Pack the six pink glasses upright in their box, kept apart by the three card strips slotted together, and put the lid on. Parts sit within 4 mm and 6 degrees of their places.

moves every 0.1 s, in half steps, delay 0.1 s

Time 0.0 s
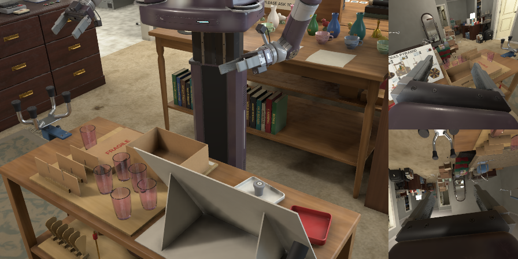C530 R373612638453549427586505449094e407515680 L521624560415508448454538580094e582553575

hold
B500499503
B500498511
L499498502 B500496522
R499500502 B500493533
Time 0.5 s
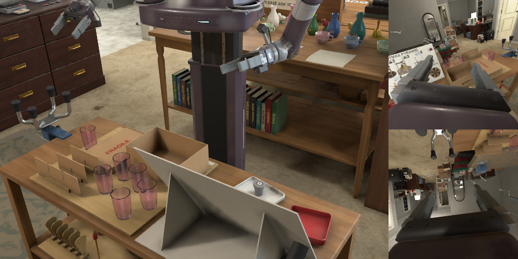C530 R374612634456549425587505452094e406516677 L524624561417508445451538579094e584553578

B500490544
B500489553
B501488560
B501486566
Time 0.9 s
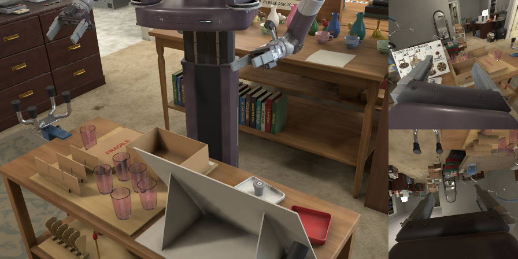C530 R376612616468549419594505466094e401516664 L535624568426508433440538570094e592553594

B501485572
B500484576
B500484577
B501484577
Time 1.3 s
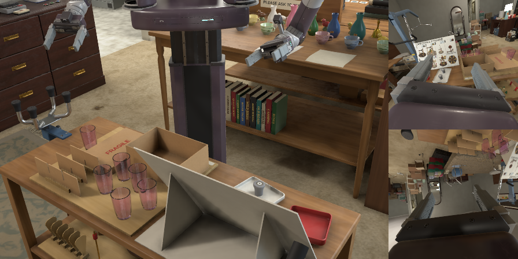C530 R384612591487550414599505488094e398516644 L550624580444508418425538555094e600553619

B501484576
B501485573
B501486568
B501487561
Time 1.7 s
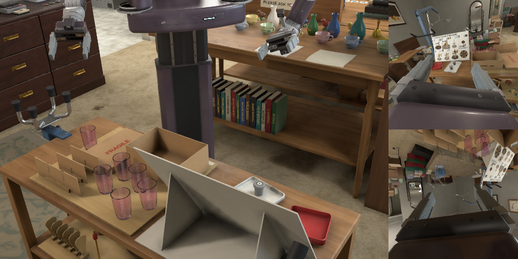C530 R398612569507550413599505510094e400515623 L562624595463508407415538537094e602553644

B500488554
B500491545
B500493535
L502500501 B500495525
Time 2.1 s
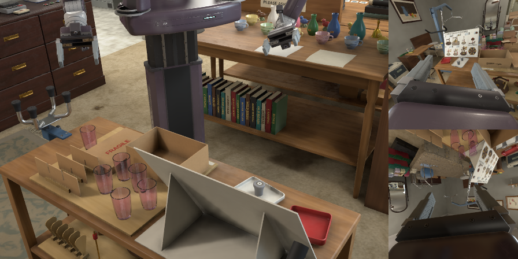C530 R408612557519550415597505524094e403515610 L567624606477508403411538524094e600553660

R502498501 B500497514
hold
hold
hold
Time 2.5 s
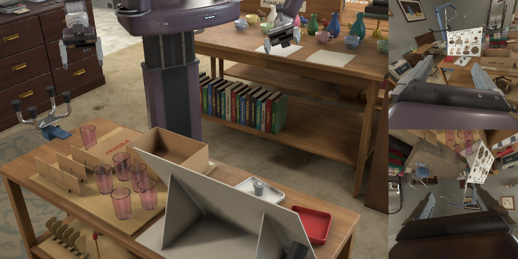C530 R411612554521550416596505527094e404515608 L569624608479508402410538522094e600553662

hold
hold
R496500500
R480510496504506500500
R451526487513518499500
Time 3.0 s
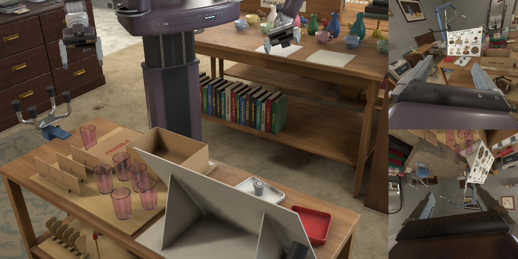C530 R410613554520550416596505526094e403516608 L569624608479508402410538522094e600553662

R415544480522532499500
R383558479529546498500
R357568478534562493500e475522463 Le498500499
R343574483536578487500
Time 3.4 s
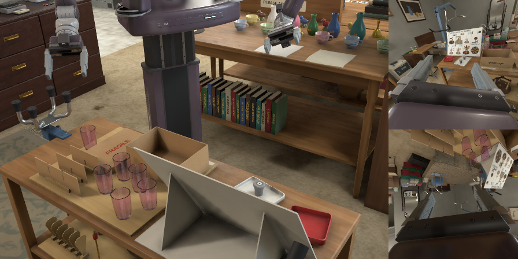C530 R389623550500564423600500499094e399520602 L569624608479508403410538522094e600553662

R346578491535590480500
R366578498531602470500
R396576498524608460500
R439576490516610453500
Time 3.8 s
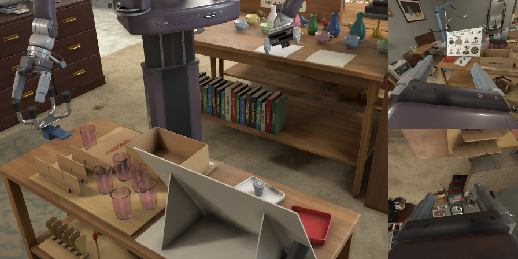C530 R358641547471583452575489435094e393530592 L568624608479508403410538522094e600553662

R484574476512610444500
R525566454504604436500
R552552436497592433500
R574538421492580433500
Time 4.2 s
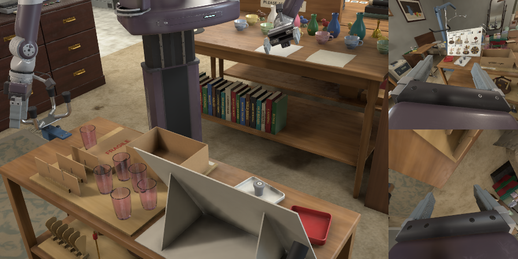C530 R357656540485596478498477403094e392546581 L568624607479508403410538522094e600553662

R583522412489568436500
R579506415488554442500
R569496428489538451500
R550492446490526463500
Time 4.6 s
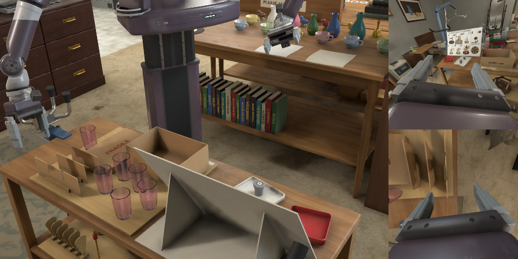C530 R375661521518594471445485418094e393557575 L568624607479508403410538522094e600553662

R530492467493516477500
R512494488496506489500
hold
hold
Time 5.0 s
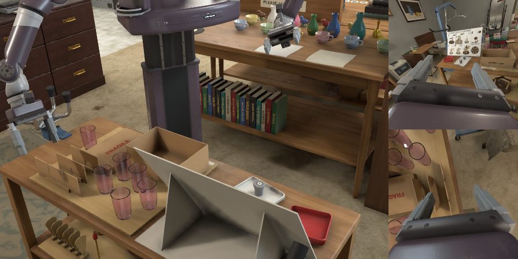C530 R381660514529589465436491424094e393560575 L568624607479508403410538522094e600553662

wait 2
R501498503
hold
R502496505
hold
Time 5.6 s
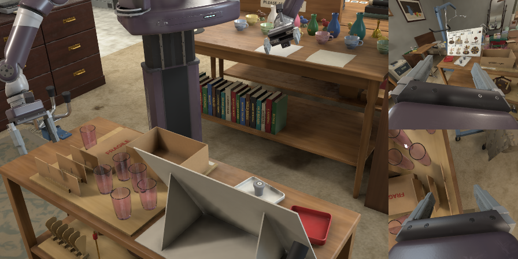C530 R381659515529589465436491424094e393560575 L568624607479508403410538522094e600553662

hold
hold
R509510504502500496460
R520524509502498490460
R527540512503494488460
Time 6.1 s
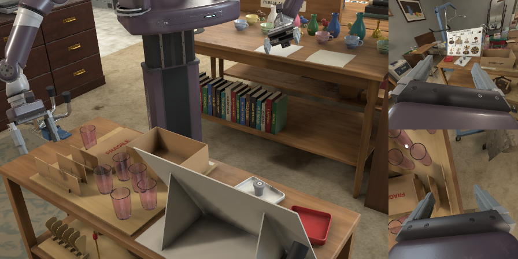C530 R382661515531589466436493423067e393562575 L569624607479508403410538522094e600553662

R527550512504494486466
R520546509502496490500
R508532506501498494500
R503516503
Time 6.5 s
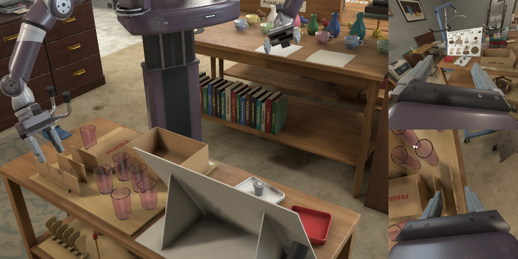C530 R387671517540587470439500421045e393573574 L568624607479508403410538522094e600553662

hold
hold
hold
hold
R503506497497500501500
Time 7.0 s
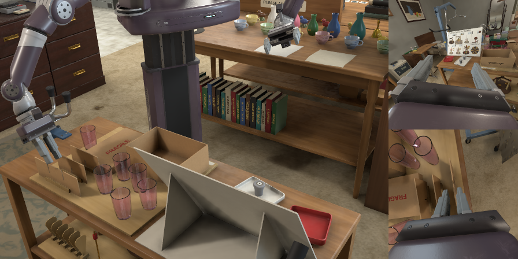C530 R387673517540586469439501421020e393574574 L569624607479508403410538522094e600553662

R505516493
R507528494499500502500
R503536497499500502500
R502540501
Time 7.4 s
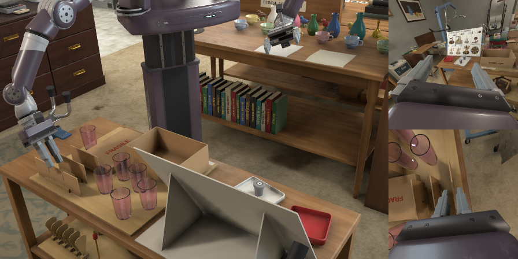C530 R388678516540586469439499421020e394581574 L569624607479508403410538522094e600553662

R499538502
R499532502
R499522502
R501510503
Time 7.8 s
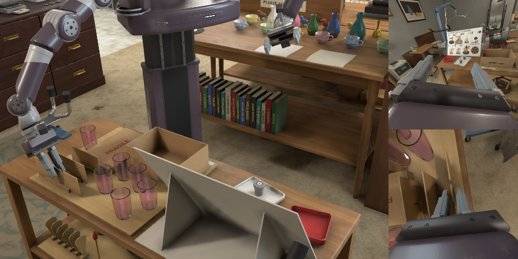C530 R388686516540586469439499421020e395590576 L568624607479508403410538522094e600553662

hold
hold
R499498502500500500492
hold
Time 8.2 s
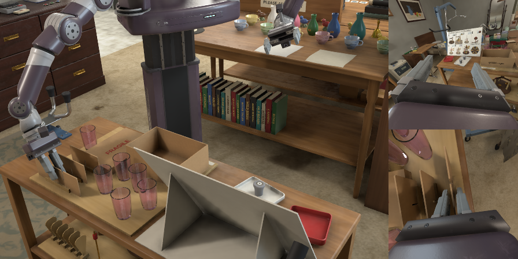C530 R388687516539586469439499421020e395590576 L569624607479508403410538522094e600553662

R500498500500500500494
R502498501500500500495
R501498503500500500497
hold
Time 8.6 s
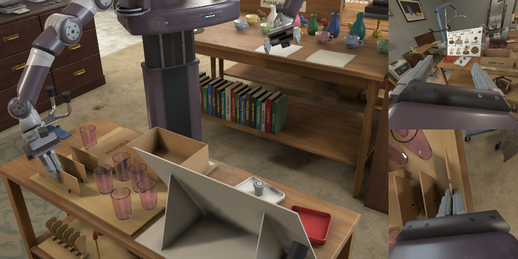C530 R388687516539586469439499421007e395591576 L568624607479508403410538522094e600553662

R499490502
R499476502
R501454503
R507434503
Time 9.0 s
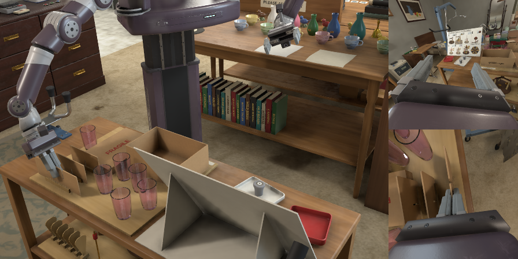C530 R388683516539586469439499421006e394584575 L568624607479508403410538522094e600553662

R521420507
R539416511
R562426514
R581444518
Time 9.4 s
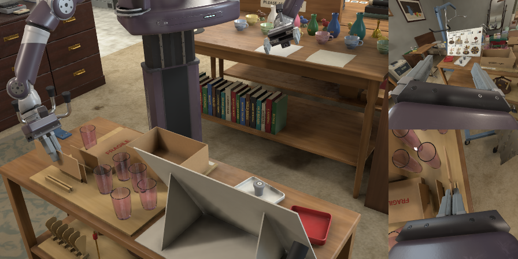C530 R394667517539586468439498421006e397562573 L568624607479508402410538522094e600553662

R592464523
R597482523
R599494524
R601498525
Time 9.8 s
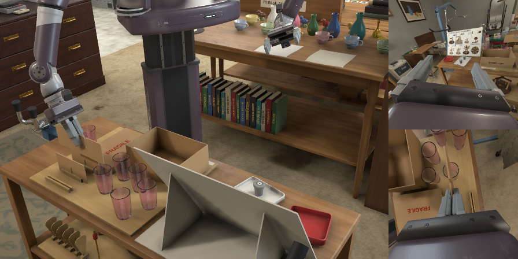C530 R414661521539586468439499421006e408551571 L569624607479508402410538522094e600553662

R599500524500498500500
R597500523
R599500524
R597500523
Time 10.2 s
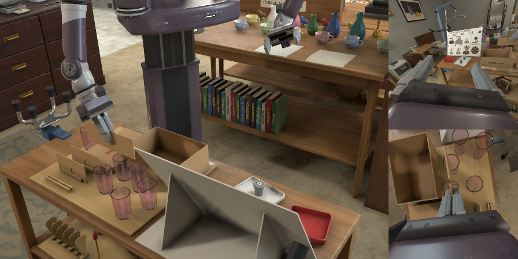C530 R436661526539587468439498421006e423548571 L569624607479508402410538522094e600553662

R597502523
R597502523
R593500521
R585500520
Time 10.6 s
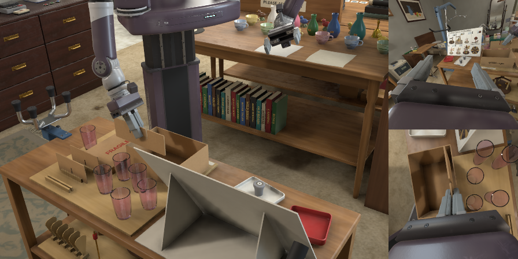C530 R458662530539587468439499421006e438547573 L569624607479508402410538522094e600553662

R567500516
R546500509500500500500
R524498504
R509498504
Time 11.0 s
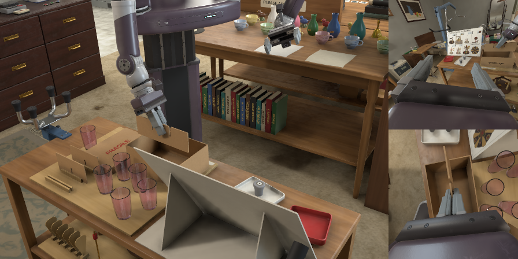C530 R472662533539587468439498421006e446547575 L569624608479508402410538522094e600553662

hold
hold
hold
hold
R497498501
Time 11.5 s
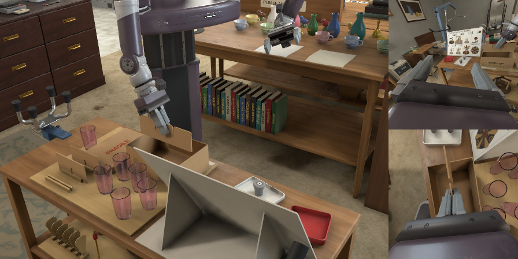C530 R473662533539586469439499421006e447547575 L569624607479508403410538522094e600553662

R496498500
R496500500
hold
hold
hold
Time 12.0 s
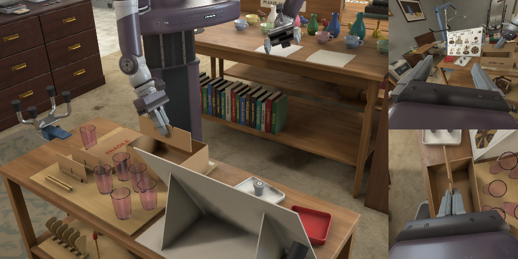C530 R472662533539586469439499421006e446548575 L569624607479508403410538522094e600553662

R502506501501500498500
R504514500
R504520502499500497500
R499524502
R497536501
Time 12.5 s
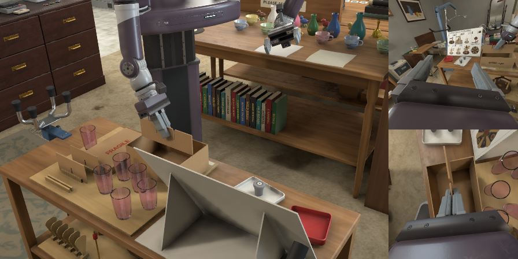C530 R473666533541586469439500421006e447552574 L569624607479508403410538522094e600553662

R497550501
R499558502
R499558502
R499548502
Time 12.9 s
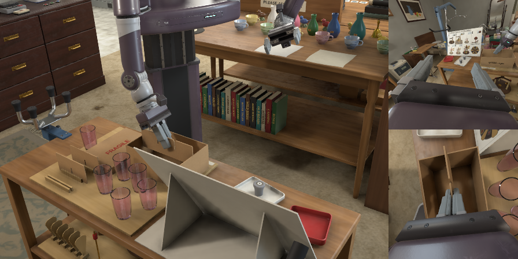C530 R473678533541586469439500421006e447564572 L569624607479508403410538522094e600553662

R497536501
R497522501
R497512501
R499506502
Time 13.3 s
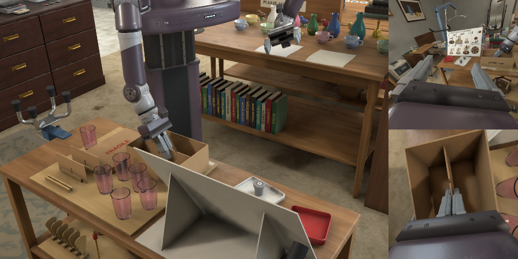C530 R473685533541586469439500421006e447570572 L569624607479508403410538522094e600553662

hold
hold
R497498501500500500505
hold
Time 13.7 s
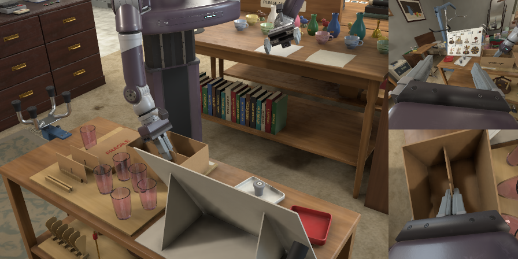C530 R473686533540586469439500421012e447570572 L569624607479508403410538522094e600553662

hold
hold
hold
hold
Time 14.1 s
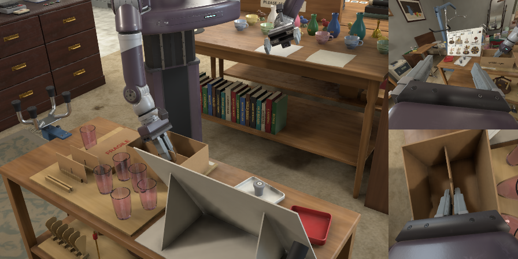C530 R473686533540586469439500421011e447570572 L569624607479508403410538522094e600553662

hold
hold
hold
hold
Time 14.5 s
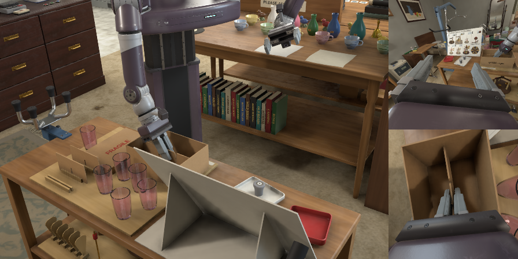C530 R473686533540586469439500421011e447570572 L569624607479508403410538522094e600553662

R499498502500500500509
hold
R499496502
R499494502
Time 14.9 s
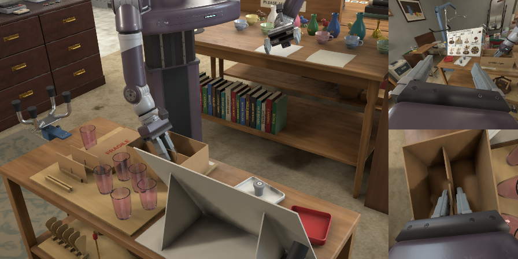C530 R473685533540586469439500421020e447570572 L569624607479508403410538522094e600553662

R499494502
R497492501
hold
hold
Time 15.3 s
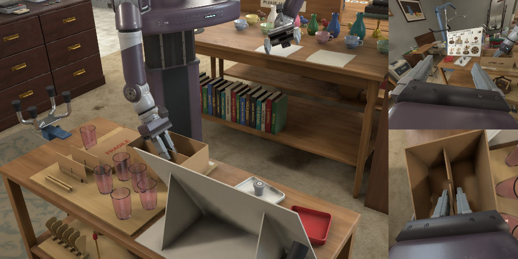C530 R473684533540586469439500421020e447569572 L569624607479508403410538522094e600553662

hold
hold
hold
hold
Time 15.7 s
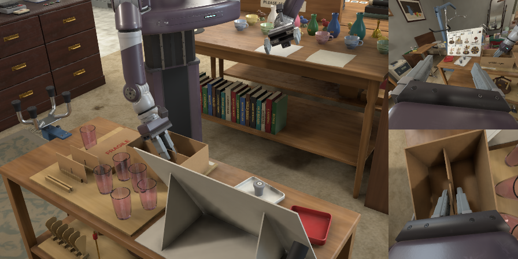C530 R473684533540586469439500421020e447569572 L569624607479508403410538522094e600553662

hold
R499484502500500500504
R499468502
R497456501
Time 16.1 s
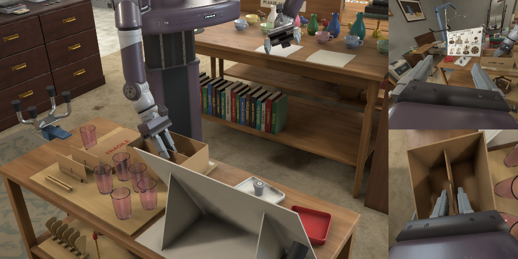C530 R473681533540586469439500421024e447566573 L569624607479508403410538522094e600553662

R491450500
R466454498
R437464494
R414478491
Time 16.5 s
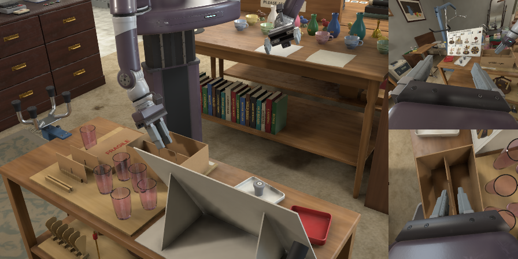C530 R466671532540586468439499421024e441556573 L569624608479507403410537522094e600553662

R404490490501500498496
R401498491
R404500490
R403502492501500503500
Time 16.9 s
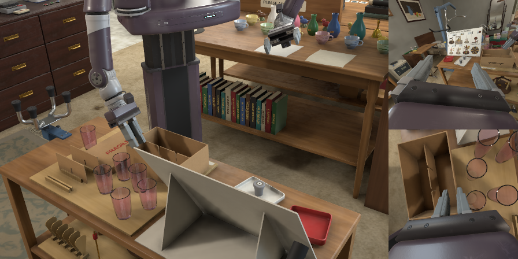C530 R445670530541586469439500421020e425556571 L569624607479508403410538522094e600553662

R403502492
R404502490
R402502490
R401504491
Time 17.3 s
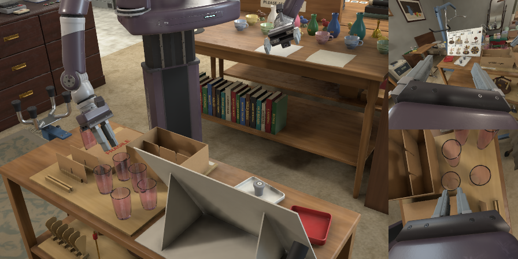C530 R423671528540586469439500421020e411558571 L569624607479508403410538522094e600553662

R406502491
R412502492
R423500492
R443500495
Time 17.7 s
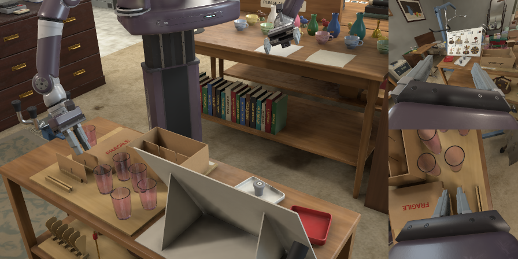C530 R403672526540587470439500421020e399563574 L568624607479508403410538522094e600553662

R464500497
R483498499
R496498500
hold
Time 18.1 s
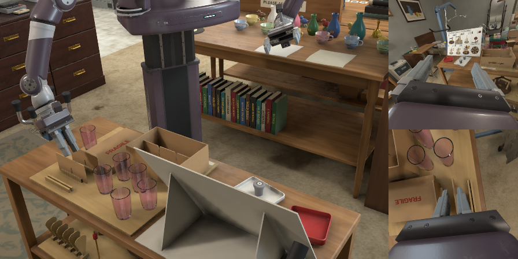C530 R399672525539587470439500421020e397564574 L569624607479508403410538522094e600553662

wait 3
R501498503
R504496502
hold
R501498503
hold
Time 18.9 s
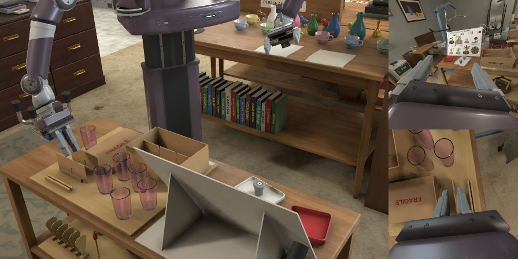C530 R399672525539587470439500421020e397564574 L569624607479508403410538522094e600553662

hold
R504510495
R510526491499500502500
R510540493
R504544495
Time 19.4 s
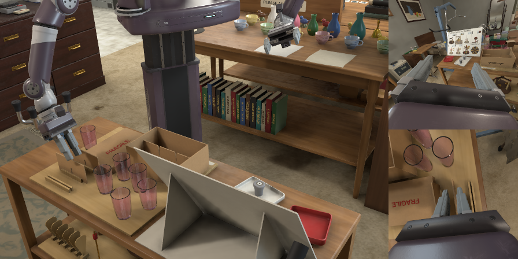C530 R401677524539587470439499421020e398569573 L569624607479508403410538522094e600553662

R501540498
R499532502
R500516504
hold
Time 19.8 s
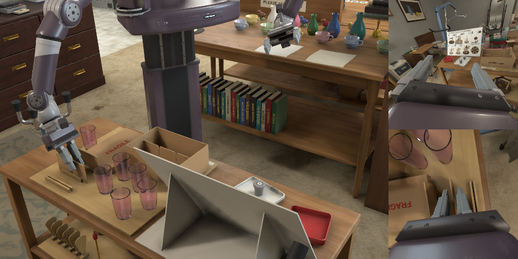C530 R401685523539587470439499421020e398577573 L568624607479508403410538522094e600553662

R499498502
hold
R499498502500500500492
hold
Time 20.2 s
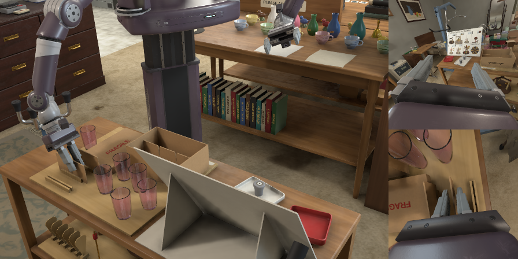C530 R401685523539587469439499421012e398577573 L569624607479508403410538522094e600553662

R499498502500500500495
hold
R501498503500500500497
hold
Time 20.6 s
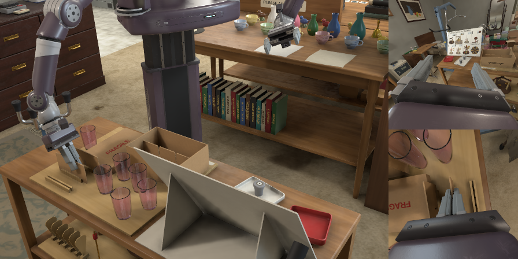C530 R401685523539587470439499421006e398577573 L569624607479508403410538522094e600553662

R500496500
R500482500
R502464501
R504442500500504500500
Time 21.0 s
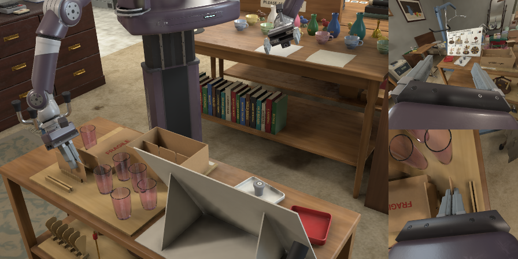C530 R401681523538587469439499421006e398573573 L568624607479508403410538522094e600553662

R513426495500508500500
R530420482500516500500
R546424470499526502500
R556442463501532503500
